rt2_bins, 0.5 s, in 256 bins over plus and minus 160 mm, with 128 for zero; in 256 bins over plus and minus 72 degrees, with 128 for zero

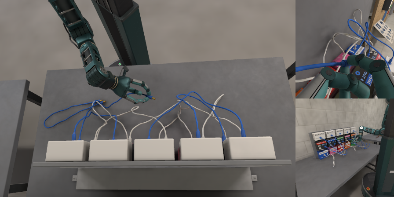R 91 399 930, -41 74 -52, 2 58 81, 21, tips 0 29 106, 12 7 152, -11 6 152. Base. Camera 243 693 1799, -16 -30 -94, -69 72 -11

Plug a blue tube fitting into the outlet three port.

0 157 146 180 115 159 72 245 128 128 128 128 128 128 128 128 128 128 128 128
